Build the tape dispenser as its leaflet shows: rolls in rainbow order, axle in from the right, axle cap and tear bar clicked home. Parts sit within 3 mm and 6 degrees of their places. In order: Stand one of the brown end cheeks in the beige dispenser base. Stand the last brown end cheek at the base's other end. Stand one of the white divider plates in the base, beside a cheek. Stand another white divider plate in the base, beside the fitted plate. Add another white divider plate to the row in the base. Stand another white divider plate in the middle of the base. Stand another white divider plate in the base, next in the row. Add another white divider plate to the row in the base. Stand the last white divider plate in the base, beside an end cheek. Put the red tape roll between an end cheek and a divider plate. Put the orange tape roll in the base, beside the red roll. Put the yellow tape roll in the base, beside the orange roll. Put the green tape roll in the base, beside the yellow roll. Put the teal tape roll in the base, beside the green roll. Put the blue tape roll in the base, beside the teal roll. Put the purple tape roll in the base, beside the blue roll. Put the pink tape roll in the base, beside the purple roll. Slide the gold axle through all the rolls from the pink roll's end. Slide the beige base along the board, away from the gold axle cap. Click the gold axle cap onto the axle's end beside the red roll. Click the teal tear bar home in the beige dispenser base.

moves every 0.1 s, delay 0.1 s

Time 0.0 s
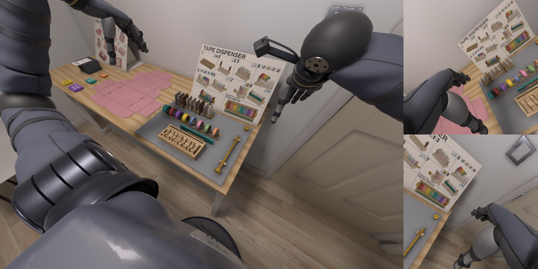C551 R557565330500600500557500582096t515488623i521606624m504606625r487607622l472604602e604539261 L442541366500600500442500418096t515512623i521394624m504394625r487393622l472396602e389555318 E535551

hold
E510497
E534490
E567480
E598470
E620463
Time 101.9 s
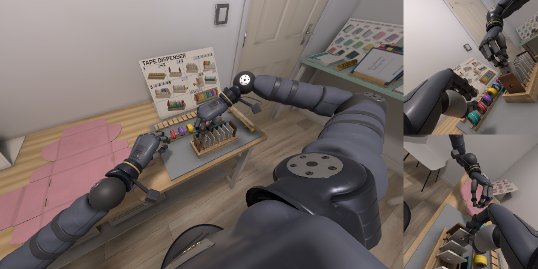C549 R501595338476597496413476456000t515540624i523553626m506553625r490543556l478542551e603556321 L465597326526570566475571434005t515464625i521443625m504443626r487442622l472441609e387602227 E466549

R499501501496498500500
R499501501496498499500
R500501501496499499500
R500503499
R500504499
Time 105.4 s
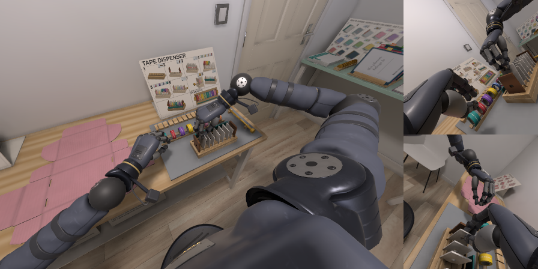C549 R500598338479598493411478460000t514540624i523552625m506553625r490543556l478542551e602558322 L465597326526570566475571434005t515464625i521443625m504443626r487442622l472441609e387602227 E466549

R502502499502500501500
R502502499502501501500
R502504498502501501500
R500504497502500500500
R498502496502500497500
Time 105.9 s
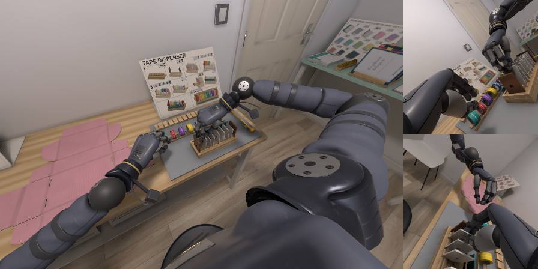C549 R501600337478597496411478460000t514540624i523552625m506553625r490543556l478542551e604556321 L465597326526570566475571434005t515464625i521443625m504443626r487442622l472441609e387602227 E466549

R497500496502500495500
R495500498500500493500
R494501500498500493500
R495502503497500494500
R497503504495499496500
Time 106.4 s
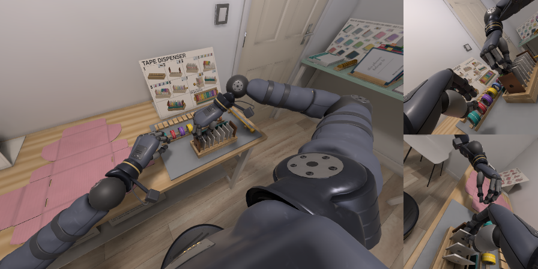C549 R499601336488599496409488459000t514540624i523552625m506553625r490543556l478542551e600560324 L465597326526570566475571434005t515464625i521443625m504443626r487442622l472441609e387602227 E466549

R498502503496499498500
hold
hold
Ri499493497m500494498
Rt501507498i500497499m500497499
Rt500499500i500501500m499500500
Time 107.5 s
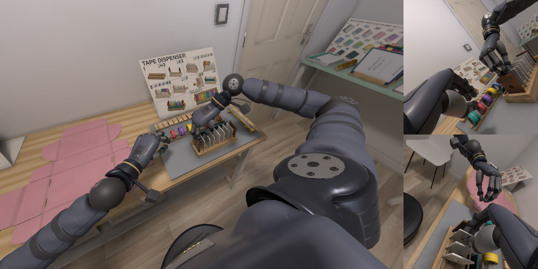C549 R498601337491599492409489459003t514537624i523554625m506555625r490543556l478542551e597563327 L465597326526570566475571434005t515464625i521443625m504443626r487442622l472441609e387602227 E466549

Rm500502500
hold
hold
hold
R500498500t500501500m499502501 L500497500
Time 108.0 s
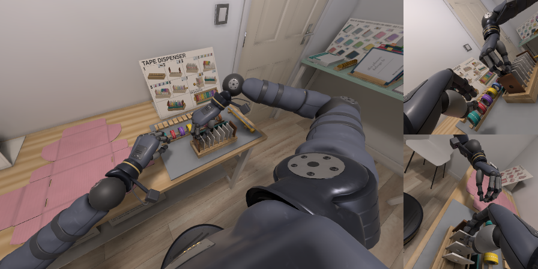C549 R498601337491599492409489459003t514537624i523555625m506555624r490543556l478542551e597563327 L465597326526570566475571434005t515464625i521443625m504443626r487442622l472441609e387602227 E466549

R500493500e499492501 L500493500e500493500
R499488500i500501500r500500501e499486500 L500488500e500487499
R500483499t500499500i500502500m501501500l500500503e500482500 L500484499e501483499
R500480499t501499500i501503500r500498506l501498505e500481500 L500480499e500481500
R500476500r500499504l501497506e499480501 L500476500e499478502
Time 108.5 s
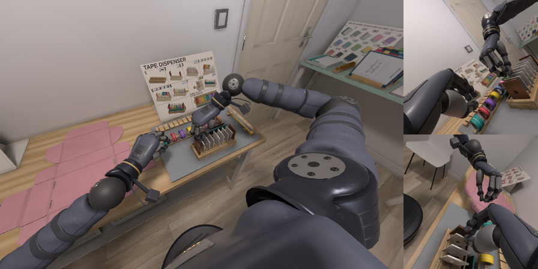C549 R498601337491599492409489459005t514537624i523556625m506558625r490543558l478541554e597562327 L465597326526570566475571434005t515464625i521443625m504443626r487442622l472441609e387602227 E466549

R500476500t501499500r500498506e499480501 L500476500e499478502
R500479500r500500503l500500502e500480500 L500479500e500480501
R500480500r500500502l500500502e500480500 L500480500e500481500
R500480500r500500502e500480500 L500480500e500480500
R500480500e500480500 L500480500e500479500
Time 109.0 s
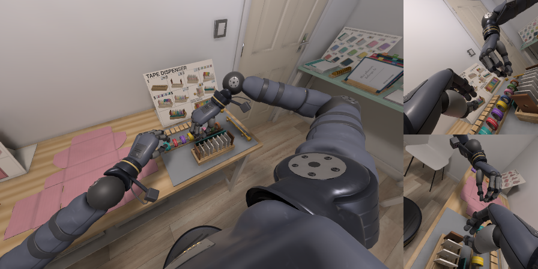C549 R498600337491599492409489459006t515536624i524558625m506558625r490541563l478539558e597563327 L465596326526570566475571434005t515464625i521443625m504443626r487442622l472441609e387602228 E466549

R500479500l501500501e500480500 L500480500e500479500
R500479500r500499501e500480500 L499479500e500479500
R500480499e500480500 L499480500e500480499
R500480499r500499501e500479500 L500480500e500480500
R500481500e500480500 L500480500e500480500
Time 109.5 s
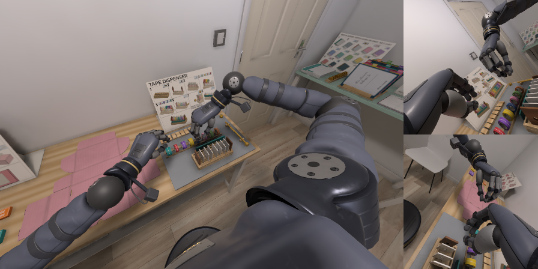C549 R498600337491599492409489459006t515536624i524558625m506558625r490540566l479539560e597562327 L465596326526570566475571434005t515464625i521443625m504443626r487442622l472441609e387601228 E466549

R500480500e500480500 L500480499e500480500
R500481500e500480500 L500481499e500481499
R500480500e500480500 L500480500e500481500
R500479500e500481500 L500479500e500480501
R500481500e500481500 L500481500e500481500
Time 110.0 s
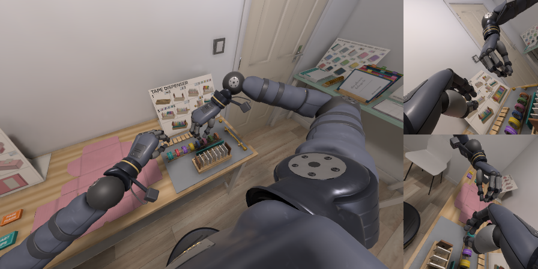C549 R498599337491599492409489459006t515536624i524558625m506558625r490540566l479539560e597562327 L465595326526570566475571434005t515464625i521443625m504443626r487442622l472441609e387601228 E466549

R500483500e500481500 L500482500e501482499
R500481500e500480500 L500481500e500481499
R500480500e500480500 L500480500e500480500
R500480500e500480500 L500480500e500480500
R500479500e500480500 L500480500e500480500
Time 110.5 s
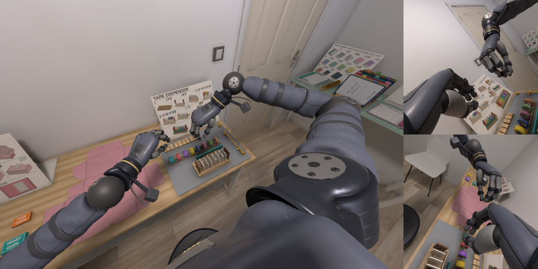C549 R498600337491599492409489459006t515536624i524558625m506558625r490540566l479539560e597562327 L465596326526570566475571434005t515464625i521443625m504443626r487442622l472441609e387601228 E466549

R500480500e500480500 L500481500e500480500
R500484499e500481500 L500484500e501482498
R500488499e500483500 L500488499e501485497
R500493500e500490500 L500493499e501491498
hold
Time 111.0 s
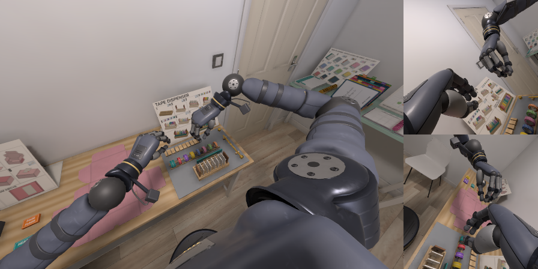C549 R498602337491599492409489459006t515536624i524558625m506558625r490540566l479539560e597563327 L465598326526570566475571434005t515464625i521443625m504443626r487442622l472441609e387602227 E466549

hold
R499499500
hold
hold
Ri500501501
Rt500492502i500510503m500496496
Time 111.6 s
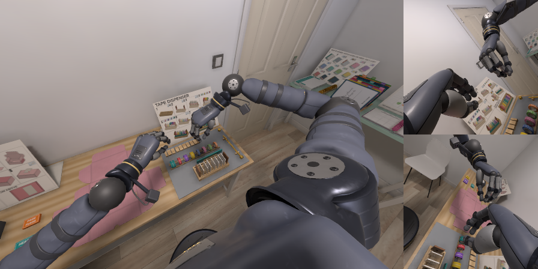C549 R498601337491599492409489459006t515536624i524558625m506558625r490540566l479539560e597563327 L465598326526570566475571434005t515464625i521443625m504443626r487442622l472441609e387602227 E466549

Rt499477503i498526503m499486482
Rt500462501i496538500m499484464
Rt500461497i492536496m501491459
Rt501473496i494523495m501500469
Ri495510497
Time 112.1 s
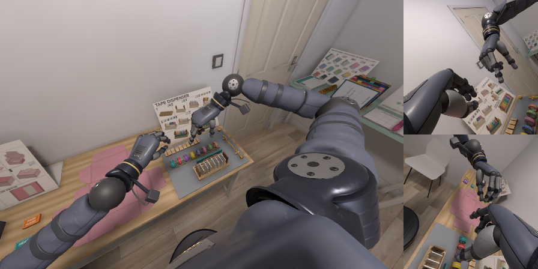C549 R498601337491599492409489459065t515493624i517603625m506542579r490540566l479539560e597563327 L465598326526570566475571434005t515464625i521443625m504443626r487442622l472441609e387602227 E466549

hold
hold
R499508503500508500500t500510501i500495501 L495507493
R497517507501515501500t500516501i500488501 L490516485501501500500
R495520507501517501500t500515501i500488501 L486524477502501499500
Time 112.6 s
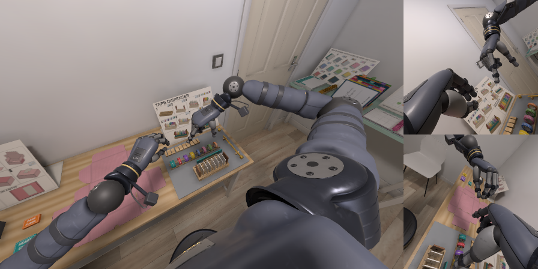C549 R498604338491599493406489467063t515494624i515600625m506544574r490540566l479539560e597562326 L464600323526570566475571434005t515463625i521443625m504443626r487442622l472441609e387602224 E466549

R495520507501518501500t500512500i500492499 L482529472502502499500
R494519507502519502500i500491499 L480532470
R494520508502519502500t500506500i500491500 L480533470502502500500
R494521508501518501500t500504500i500494500 L480533470502502499500
R494521508501518501500 L480534470502502499500
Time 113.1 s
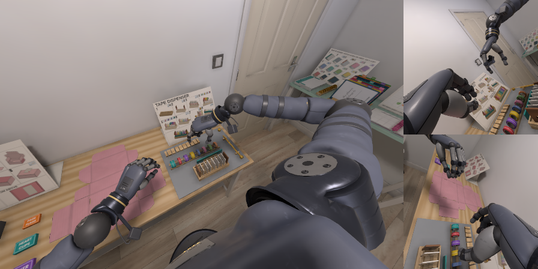C549 R494617344486599499401487504038t515510624i515583625m506544574r490540566l479539560e600562324 L453618306530567568474574438005t515463625i521443625m504443626r487442622l472441609e387606192 E466549

R492521507502518502500t500508500i500493500m500500498r500500499l500500499 L480534470
R491522506502518502500t500501500i500497500m500500499r500501500l500499500 L480534470501501500500
R489522506502518501500t500507499i501491499m500500498r500500499l500500499 L480534470502502499500
R488522506501519501500t500497500i500503500m500500501r500500501l500500501 L480534470502502499500
R486522505501519502500 L480533471502502499500
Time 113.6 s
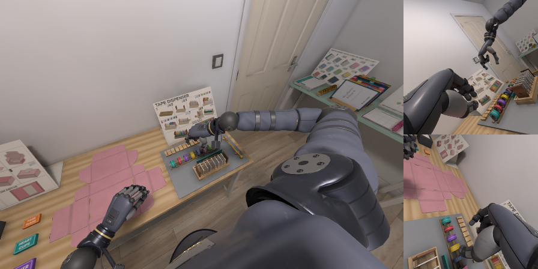C549 R489629348485599506409483538028t515516624i516576625m506544573r490540565l479539559e597571325 L441637289533564569473577442005t515463625i521443625m504443626r487442622l472441609e397606169 E466549

R485522505502519502500 L480533471
R484523505502519501500 L481532472501501500500
R482524504502519501500 L482530474502502500500
R480525503502519501500e471542495 L486523479
R478526503502518501500 L490516486
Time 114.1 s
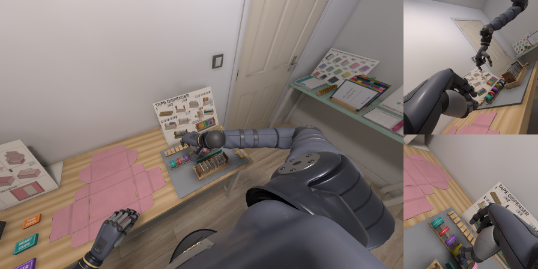C549 R479642350485598514428479567035t515512624i515581625m506544574r490540566l478539560e585593324 L431653275536562570472579445005t515463625i521443625m504443626r487442622l472441609e403605161 E466549

R477529504502518501500 L495508493
R476534505501518500500
R477540507501516500500 L500500500500500500500
R480545509501513501500
R487544509501508500500e475519488
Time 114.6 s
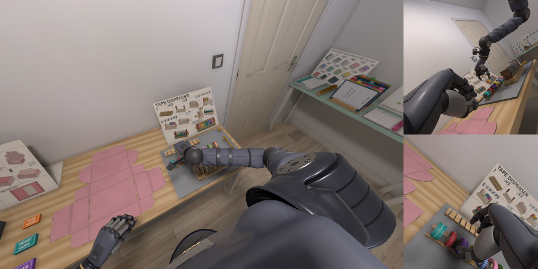C549 R467662354488597520452477585035t515512624i515581625m506544574r490540566l478539560e565614315 L430656273536562570472579445005t515463625i521443625m504443626r487442622l472441609e403605160 E466549

R494539508e484511493 L501500500
R498532505e491508493
R500525501e495506493
R501513500e498503496
R500504499e500501499
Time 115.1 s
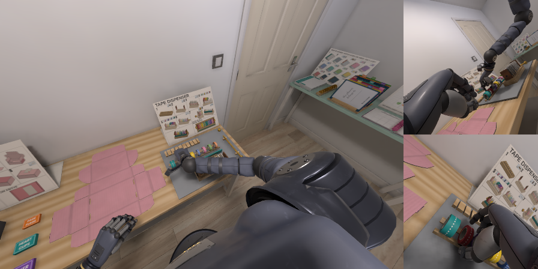C549 R465678356489597521454477586035t515512624i515581625m506544574r490540566l478539560e560618312 L430656273536562570472579445005t515463625i521443625m504443626r487442622l472441609e403605160 E466549

hold
hold
R499499501
R499499501500500501500t500505500i500496500
R499499500t500506500i500495500
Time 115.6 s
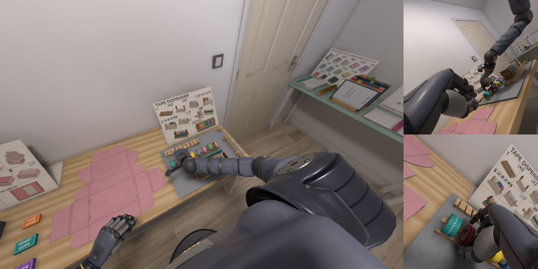C549 R464678356489597521454476586034t515513625i515581625m506544574r490540566l478539560e559618312 L430656273536562570472579445005t515463625i521443625m504443626r487442622l472441609e403605160 E466549

Ri500495500
Rt500504500i500495500
Rt500504500i500495500
Ri500495500
Rt500501500i500499500
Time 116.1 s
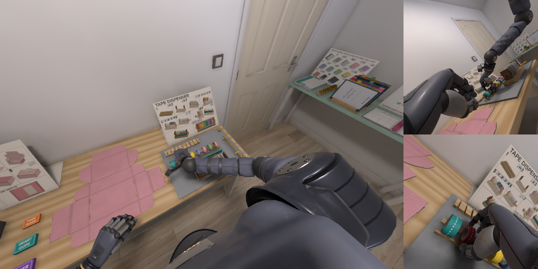C549 R464677356488597521454476586025t515518625i515574626m506544574r490540566l478539560e560618312 L430656273536562570472579445005t515463625i521443625m504443626r487442622l472441609e403605160 E466549

Rt500505499i500495499m500500499r500500499l500500499
Rt500510498i501491498m500500497r500500497l501500497
Rt500512498i501489498
R500498500m500500497r500500497l501501497
R500488500t501512498i501488498m500500497r500500497l501500497
R501475501m500500497r500500497l501500498
R506464501m500500497r500500497l500500498
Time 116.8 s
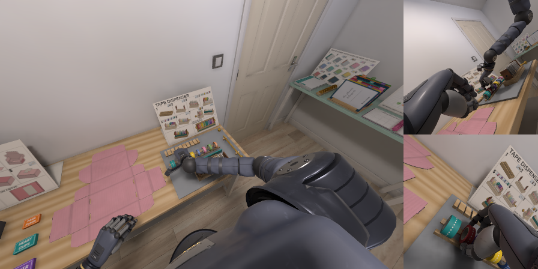C549 R464674356488597521454476586024t515519624i515573625m506544569r490540562l479539556e561617313 L430656273536562570472579445005t515463625i521443625m504443626r487442622l472441609e403605160 E466549

R514460503499500501500
R529470505499500502500m500500497r500501497l500500498e533478510
R544484507499500502500
R551492509498500503500m500500497r500501498l500501498
R551494509498500503500
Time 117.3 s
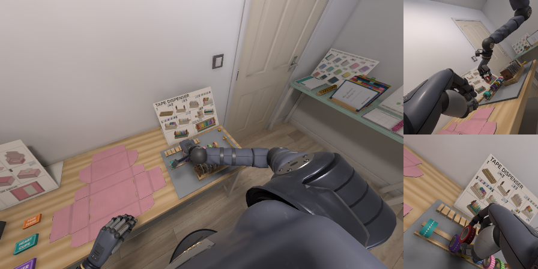C549 R477659358486597520455476586024t515519624i515573625m506544566r490541558l479540553e575608317 L430656273536562570472579445005t515463625i521443625m504443626r487442622l472441609e403605160 E466549

R550495509499500503500
R550496509499500503500m500501499r500501499l500501499
R551495509498500503500e537454498
R551495508498500503500e532450499
R550495506499501503500r499501499
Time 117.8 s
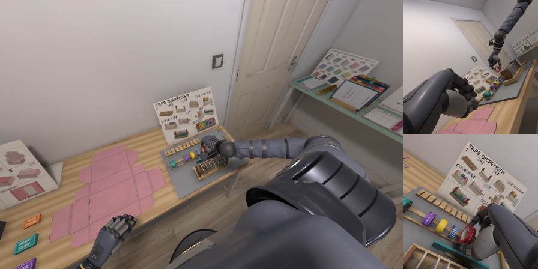C549 R508656363480596517457476587024t515519624i515573625m506545563r490542557l478541551e602581314 L430656273536562570472579445005t515463625i521443625m504443626r487442622l472441609e403605160 E466549

R548496501499501502500
R539497491499500501500
R529498483499500501500
R519500481
R512500482
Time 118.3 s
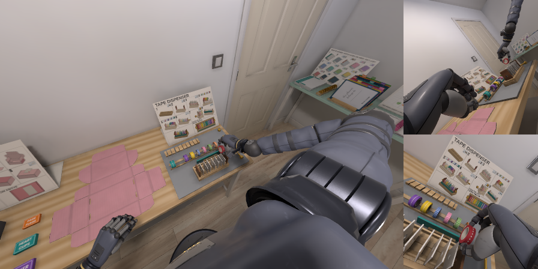C549 R529654359477596515458476587024t515519624i515573625m506545563r490542556l478541551e609560314 L430656273536562570472579445005t515463625i521443625m504443626r487442622l472441609e403605160 E466549

R507500489
hold
hold
R500500500
hold
R499502499
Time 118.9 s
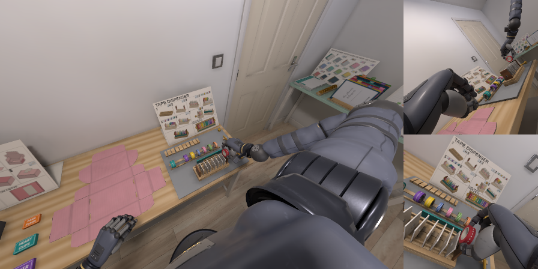C549 R532654355477596515458476588024t515519624i515573625m506545563r490542556l478541551e609557315 L430656273536562570472579445005t515463625i521443625m504443626r487442622l472441609e403605160 E466549

R498504499500500499500
R498504499
R500502500
R502502501
R504501502
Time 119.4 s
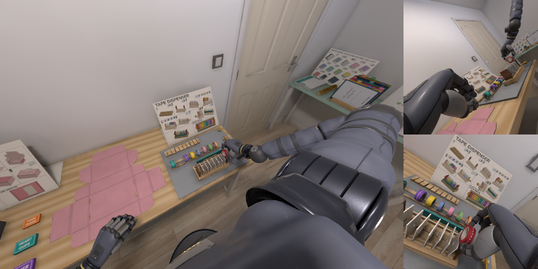C549 R531656355477596515458476588024t515519624i515573625m506545563r490542556l478541551e609559314 L430656273536562570472579445005t515463625i521443625m504443626r487442622l472441609e403605160 E466549

R503502501501500499500
R500503500502500497500
R498504499503500495500
R497505498503500495500
R497505498502500496500
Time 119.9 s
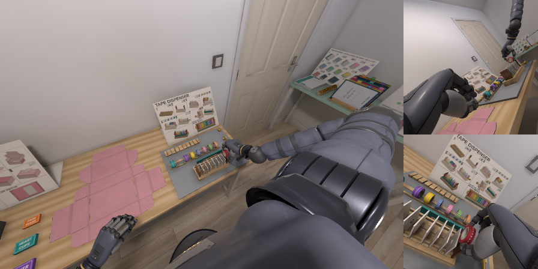C549 R532657355483597519457476587024t515519624i515573625m506545563r490542556l478541551e609563313 L430656273536562570472579445005t515463625i521443625m504443626r487442622l472441609e403605160 E466549

R498502499501500497500
hold
hold
hold
R498507498500500499500
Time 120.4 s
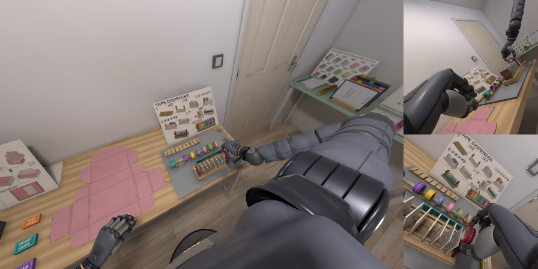C549 R531658355486597520456476586024t515519624i515573625m506545563r490542556l478541551e609565312 L430656273536562570472579445005t515463625i521443625m504443626r487442622l472441609e403605160 E466549

R497514498501500498500
R498517499
R500517500
R500516500
R500514499t500509499i501491499
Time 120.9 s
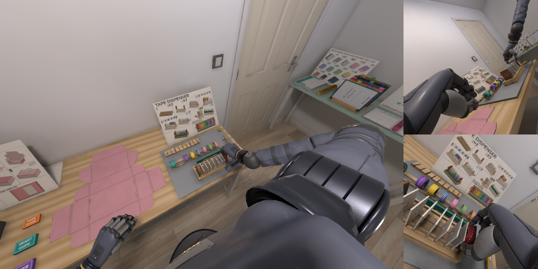C549 R531666355488597521455476586024t515519624i515573625m506545563r490542556l478541551e608575309 L430656273536562570472579445005t515463625i521443625m504443626r487442622l472441609e403605160 E466549

R500508499t500503500i500497500
Rt500499500i500501500
Rt500498500i500502500
Rt500497500i500503500
Rt500496500i500504500
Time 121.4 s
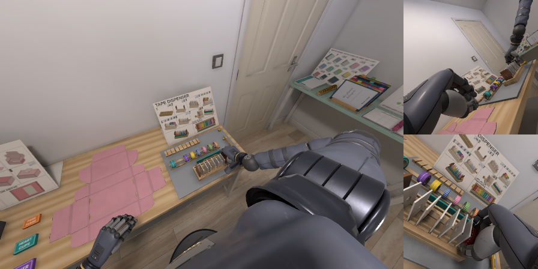C549 R531669354488597521455476586027t515517625i515575626m506545563r490542556l478541551e608577308 L430656273536562570472579445005t515463625i521443625m504443626r487442622l472441609e403605160 E466549

Rt500495500i500506500m500499505r500500503l500499501
Rm500498507r500499504l501498505
Rm500498507r500498507l500499504
Rm500500506r500500504l500499503
Rm500500503r500500503l500500502
